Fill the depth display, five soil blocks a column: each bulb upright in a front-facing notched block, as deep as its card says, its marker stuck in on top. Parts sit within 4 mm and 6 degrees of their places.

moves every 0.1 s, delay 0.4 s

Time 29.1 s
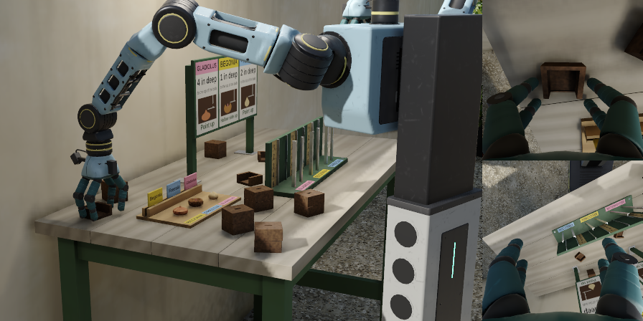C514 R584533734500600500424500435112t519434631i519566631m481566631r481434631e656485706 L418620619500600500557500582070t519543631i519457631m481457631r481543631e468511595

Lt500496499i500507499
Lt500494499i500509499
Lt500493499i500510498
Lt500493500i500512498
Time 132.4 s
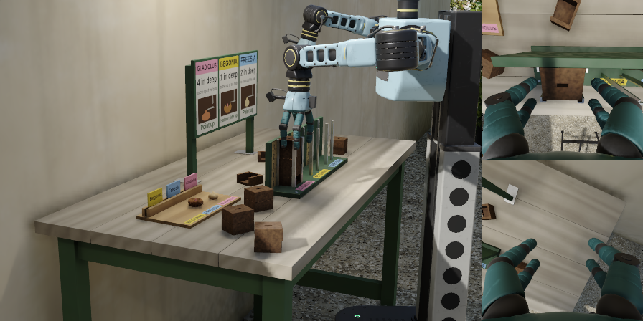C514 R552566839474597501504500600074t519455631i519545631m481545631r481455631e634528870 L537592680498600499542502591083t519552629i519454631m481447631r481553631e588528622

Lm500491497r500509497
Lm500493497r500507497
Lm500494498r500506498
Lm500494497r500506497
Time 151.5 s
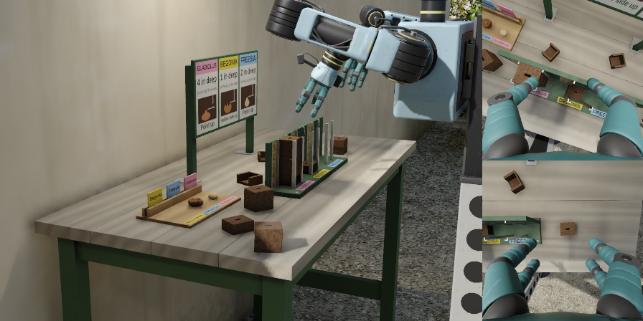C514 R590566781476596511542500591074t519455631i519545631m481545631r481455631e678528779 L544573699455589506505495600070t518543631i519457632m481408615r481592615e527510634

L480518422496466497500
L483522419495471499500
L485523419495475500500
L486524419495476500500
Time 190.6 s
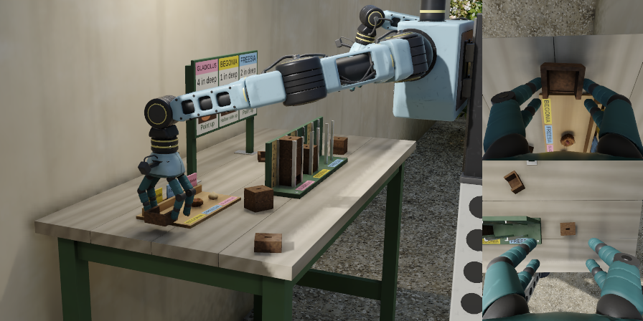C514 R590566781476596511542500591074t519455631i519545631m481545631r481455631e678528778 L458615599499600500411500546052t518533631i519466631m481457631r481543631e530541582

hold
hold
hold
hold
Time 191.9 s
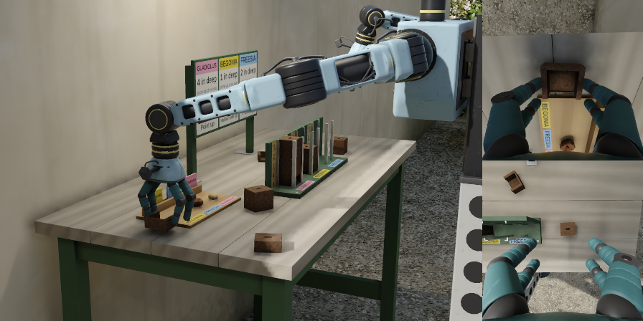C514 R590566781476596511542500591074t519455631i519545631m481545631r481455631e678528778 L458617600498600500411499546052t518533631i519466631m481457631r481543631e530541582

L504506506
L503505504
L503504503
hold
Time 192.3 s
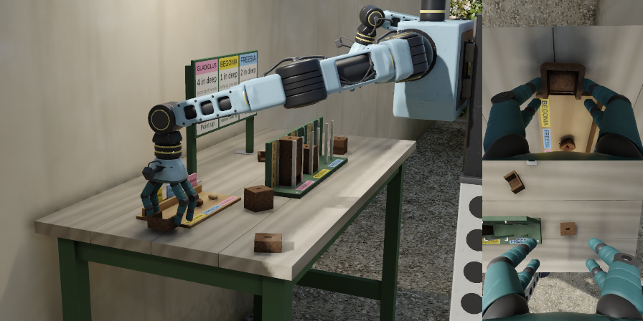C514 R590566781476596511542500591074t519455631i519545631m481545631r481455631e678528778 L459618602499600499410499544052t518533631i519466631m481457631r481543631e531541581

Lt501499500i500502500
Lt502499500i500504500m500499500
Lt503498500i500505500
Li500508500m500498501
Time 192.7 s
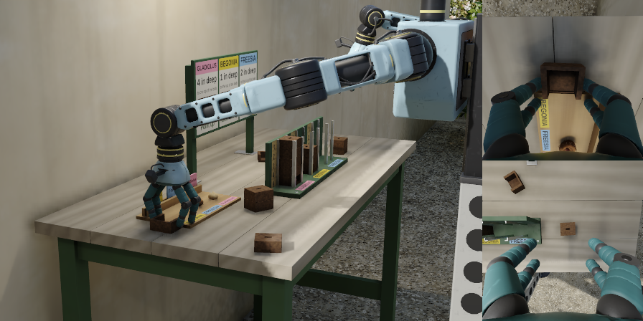C514 R590566781476596511542500591074t519455631i519545631m481545631r481455631e678528778 L460620604499600498410500544052t518533631i519466631m481457631r481543631e531542582

Lt501497500i500506500
Lt499499500i500502500m500499500
L501500500t499501500i500498500r500501500
Lt499503500i500496500m500497500r500504500
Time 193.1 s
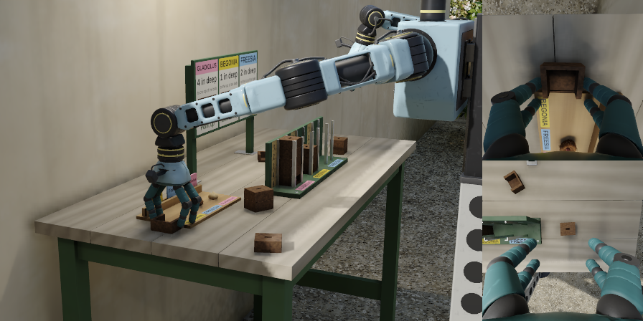C514 R590566781476596511542500591074t519455631i519545631m481545631r481455631e678528778 L460620604499600498410500544053t519534631i519465631m481458631r481543631e531542582

L501497500t499505500i500494500m500494500r500506500
L501492499t499508500i500493500m500494500r500505500
L501486499t499506500r500499500
L501483500m500502500r500496500
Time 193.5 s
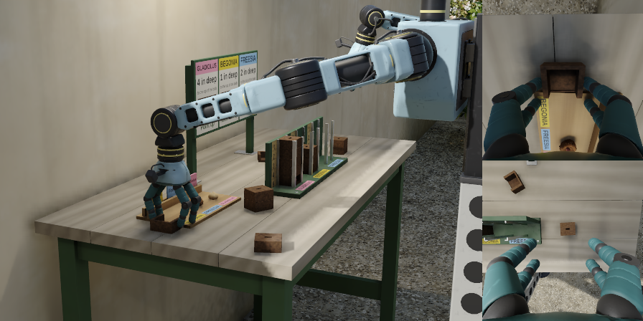C514 R590566781476596511542500591074t519455631i519545631m481545631r481455631e678528778 L460620604499600498410500544055t520535631i519465631m481457631r481543631e531542582

L501483500m500505500
L501488500r500497500
hold
hold
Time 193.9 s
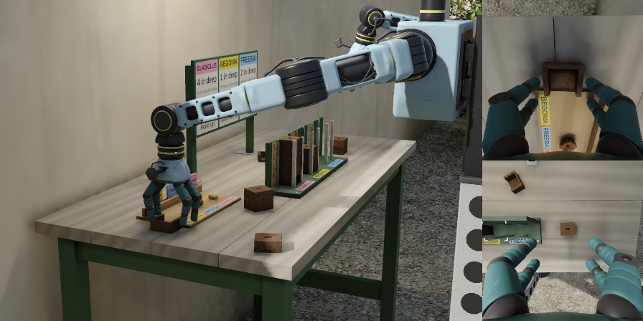C514 R590566781476597511542500591074t519455631i519545631m481545631r481455631e678528778 L460617604499600498410499544069t519543631i519458632m481452631r481547631e531541580

hold
L503498504500500501500t500495500i500505500m500506500r500494500
L506497511501500502500t500489500i500511500m500512500r500488500
L512494522502500504500t500489500m500512500r500488500
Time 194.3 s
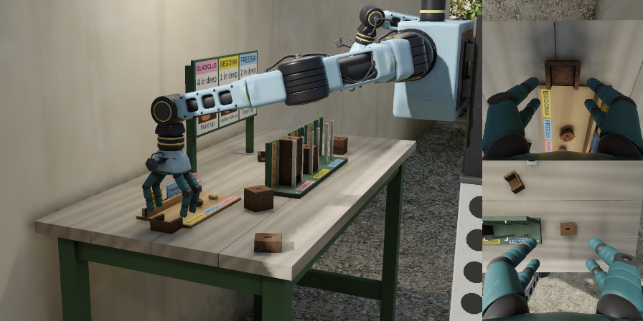C514 R590566781476596511542500591074t519455631i519545631m481545631r481455631e678528778 L460614604498600498410499544070t518543631i519457632m481456631r481544631e531540580

L517492534504501506500t500498500i500504500m500505500r500495500e508493487
L522490546505501509500t500489498i500517497m500518497r500482497e507491487
L526489554506501510500t500496499i500506499m500505499r500495499e507493489
L526491554506501509500t500487498i500517496m500516497r500484497
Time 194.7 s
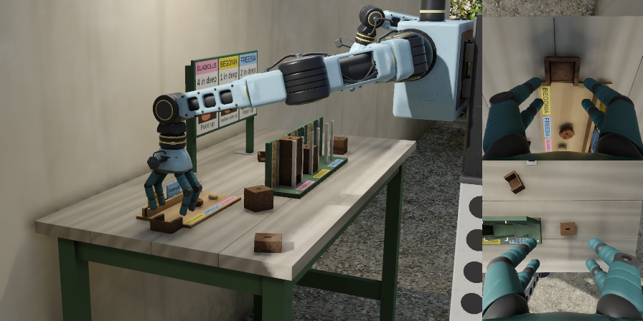C514 R590566781476597511542500591074t519455631i519545631m481545631r481455631e678528778 L461613606497600499410498544057t518536631i519463632m481463631r481537631e532539579

L523493548506501508500t500502501i500496501m500495501r500505501
L517497536504501506500i500494501
L512499524503501504500t500506501
L506502512
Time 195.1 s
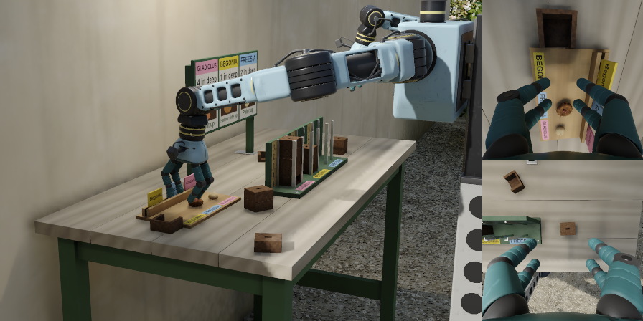C514 R590566781476597511542500591074t519455631i519545631m481545631r481455631e678528779 L470609624485599505412484545035t518527630i519476630m481476630r481524630e535537574

L503504504
L501505501
L501504500
hold
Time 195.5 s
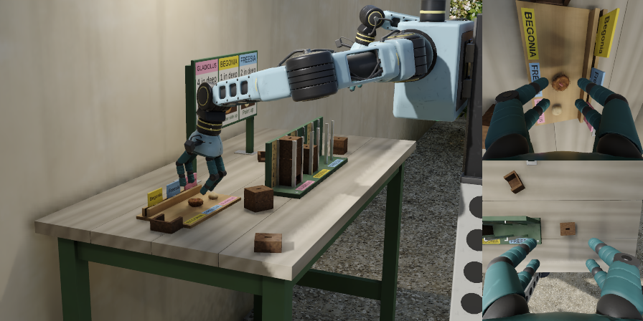C514 R590566781476597511542500591074t519455631i519545631m481545631r481455631e678528779 L474609635479597509413478545043t518530631i519471631m481471631r481529631e535537574

hold
L501500499
hold
hold
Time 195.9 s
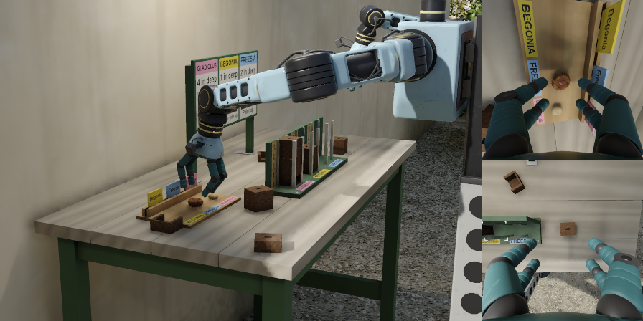C514 R590566781476596511542500591074t519455631i519545631m481545631r481455631e678528779 L474611635479597509413478545044t518530631i519470631m481471631r481529631e535538574

hold
L499504499t500495500i500505500m500505500r500496500
L498508498
L497511499t500495500i500505500r500496500
L498512500t500496500i500504500m500504500r500496500
L498510500t500495499i500507499m500507499r500493499
L498509500t500498500i500502500m500502500r500497500
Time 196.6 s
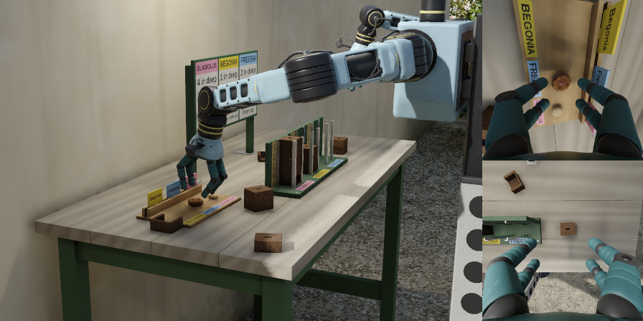C514 R590566781476596511542500591074t519455631i519545631m481545631r481455631e678528779 L474611635479597509413478545040t518528631i519472631m481472631r481528631e535538574

L499507500t500495498i500508498m500507498r500493498
L500506500t500501501i500499501m500499501r500501501
L501504500m500498501
L501503500t500502501i500497501r500503501
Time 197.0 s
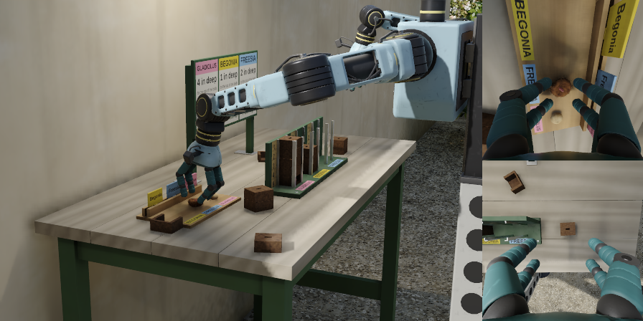C514 R590566781476596511542500591074t519455631i519545631m481545631r481455631e678528779 L473616635480597509413478545028t518522631i519478631m481479630r481522630e534539576

Li500498500
hold
hold
L499499494t500496500i500504500m500504500r500496500
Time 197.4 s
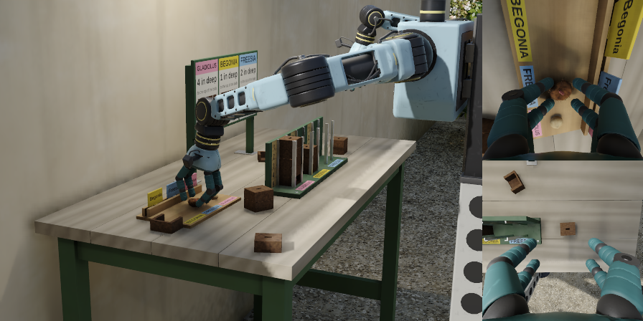C514 R590566781476596511542500591074t519455631i519545631m481545631r481455631e678528779 L473618635480597509413478545028t518522631i519478631m481478631r481522631e533540577

L497499489t500495499i500508498m500508498r500493498
L495500482501500500500t500497500i500503500m500503500r500496500
L494500480t500494499i500508498m500509498r500492498
L494500478t500500501i500499501m500499501r500501501
L494500477
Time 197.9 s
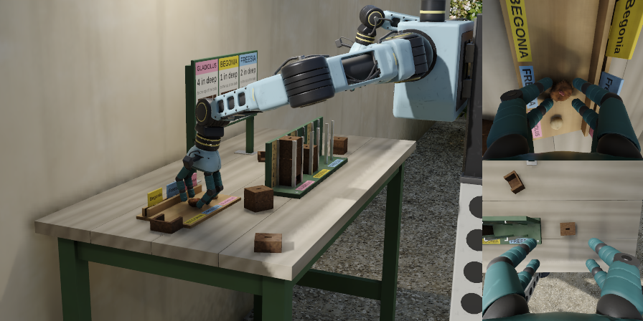C514 R590566781476597511542500591074t519455631i519545631m481545631r481455631e678528779 L472618634479597509413478545025t518520631i519479631m481479631r481521631e534540576

L494500477500501500500t500503500r500503501
L494499477
L493499477499500499500m500499500
L494499479498500497500
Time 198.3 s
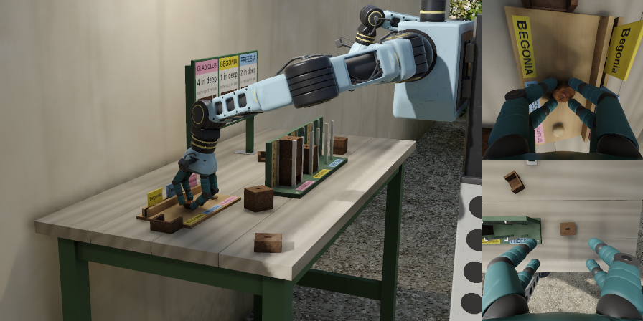C514 R590566781476596511542500591074t519455631i519545631m481545631r481455631e678528779 L470618628480597510414477545015t518516631i519485630m481485630r481516630e535540574

L494500484495499491500
L495500490491498485500
L496498495483497489500
L497497496475497497500e480496530
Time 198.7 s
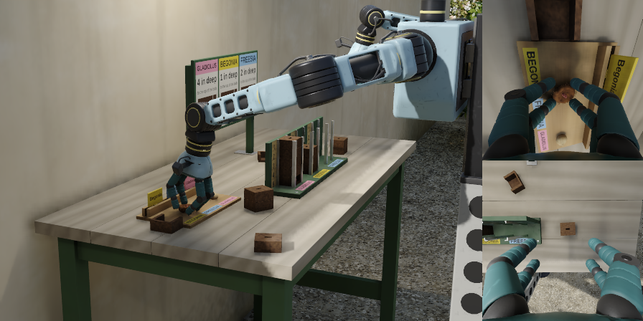C514 R590566781476596511542500591074t519455631i519545631m481545631r481455631e678528779 L467618620480598510414478545021t518519631i519482631m481482631r481518631e537540572

L497495495470498507500
L497495493468499512500
L498495492469500515500
L498496493471500514500
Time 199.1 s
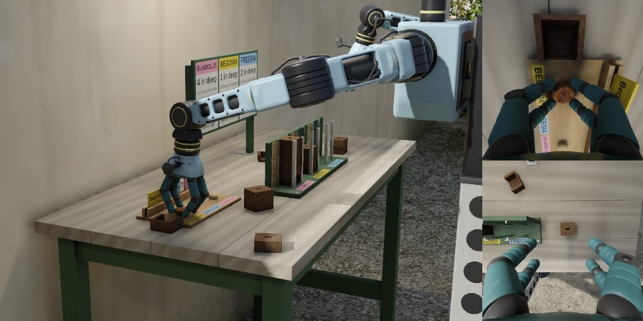C514 R590566781476597512542500591074t519455631i519545631m481545631r481455631e678528779 L466618616494600497411496545021t518519631i519482631m481481631r481518631e531540580

L498497494477500512500
L498497497483500509500
L501497501
L503497506
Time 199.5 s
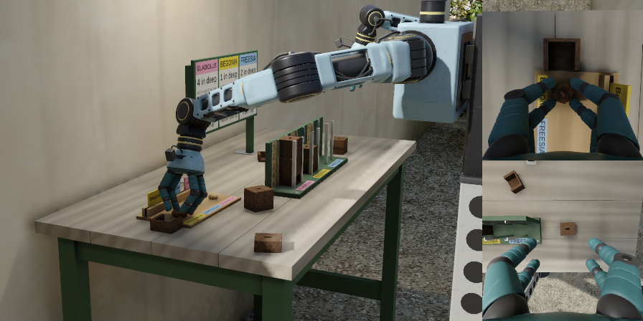C514 R590566781476596511542500591074t519455631i519545631m481545631r481455631e678529779 L464617612481590462410500544021t518519631i519482631m481481631r481518631e528539587

L504498505
hold
hold
hold
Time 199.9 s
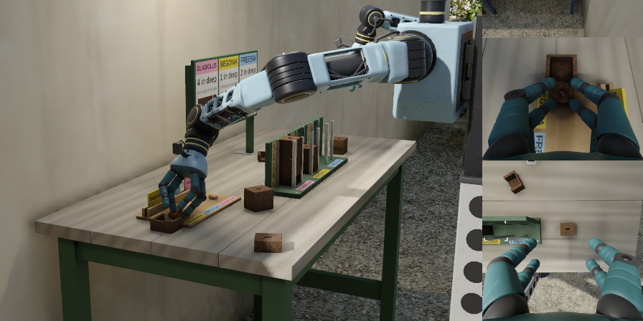C514 R590566781476597511542500591074t519455631i519545631m481545631r481455631e678529779 L463616611473580446410500544021t518519631i519482631m481481631r481518631e526540590

Lt500511500i500491500m500508500r500493500
Lt500520501i500488501m500507500r500494501
Lt500520501i500488501m500507500r500493501
Lt500515500i500487501m500506500r500494500
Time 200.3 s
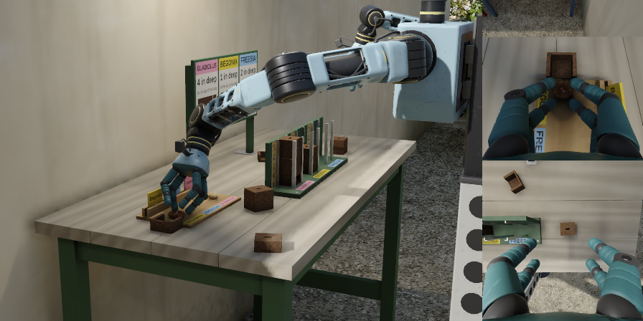C514 R590566781476596511542500591074t519455631i519545631m481545631r481455631e678529779 L464615613473579445410500544021t518519631i519482631m481481631r481518631e526540591

Li500488500
Li500489499
Li500492499
Lr500499500
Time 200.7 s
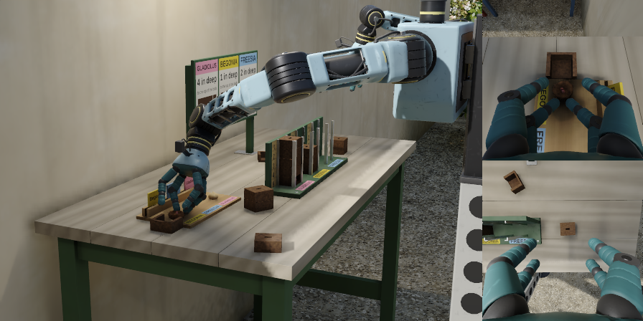C514 R590566781476596511542500591074t519455631i519545631m481545631r481455631e678529779 L464615613473579445410500544051t518538632i519471632m481488631r481512632e526540591

hold
hold
L501498498499500500500
L500496496
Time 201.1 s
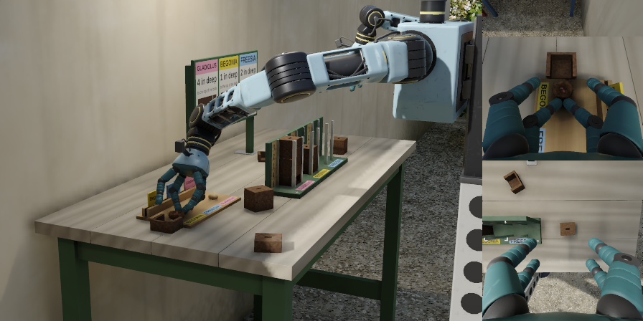C514 R590566781476596511542500591074t519455631i519545631m481545631r481455631e678529779 L464615613473579445410500544068t518543631i519459632m481492631r481509631e526540591

L499496494
L498498492
L498499492
L497500491
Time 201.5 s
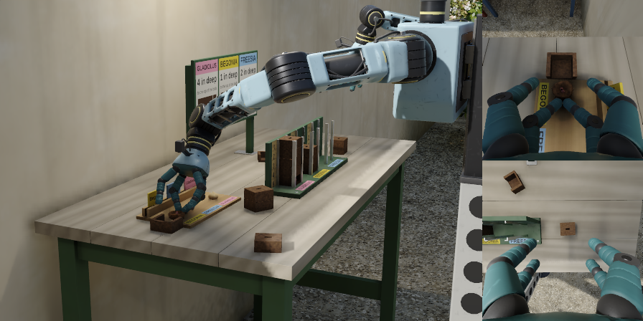C514 R590566781476597511542500591074t519455631i519545631m481545631r481455631e678529779 L464615612473579445410500544069t518543631i519458631m481492631r481508631e526540591

L497499492
L497499492
L498499492
L498500492
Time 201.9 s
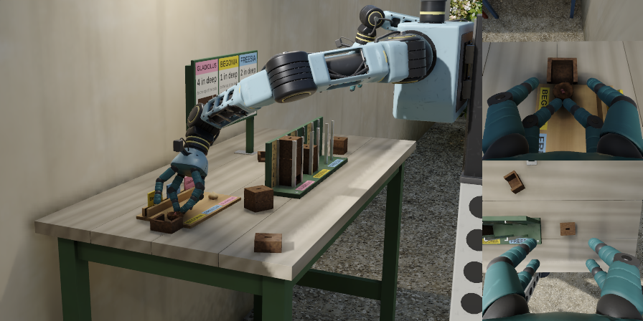C514 R590566781476596511542500591074t519455631i519545631m481545631r481455631e678529779 L463615610473579445410500544069t518543631i519458631m481492631r481508631e526539590

L498500493
L498500493
L498501494
L498501495
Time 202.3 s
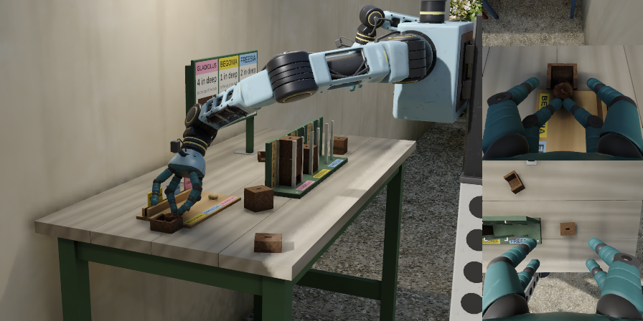C514 R590566781476596511542500591074t519455631i519545631m481545631r481455631e678529779 L462614607473579445410500544069t518543631i519458631m481492631r481508631e527539589

L498502495
L498501495
L499501494
L499501494
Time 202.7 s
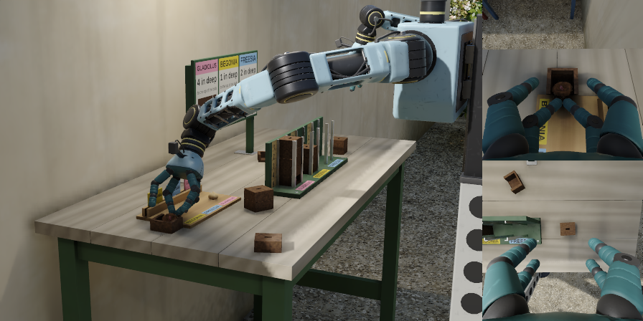C514 R590566781476596511542500591074t519455631i519545631m481545631r481455631e678529779 L461615605473579445410500544069t518543631i519458631m481492631r481508631e527539588

L499501494
L498500495
L499500496
hold
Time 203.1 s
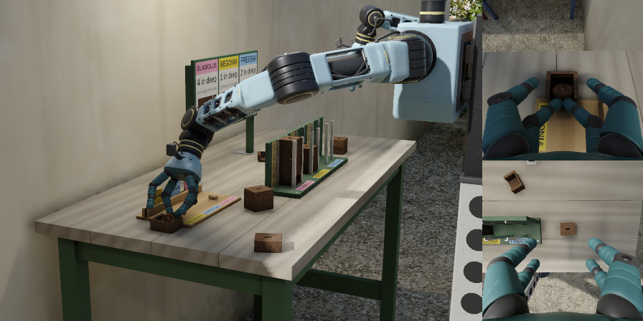C514 R590566781476596511542500591074t519455631i519545631m481545631r481455631e678529779 L460615604473579445410500544069t518543631i519458631m481492631r481508631e527540588

hold
hold
L502498502502499500500
L503498504504499498500
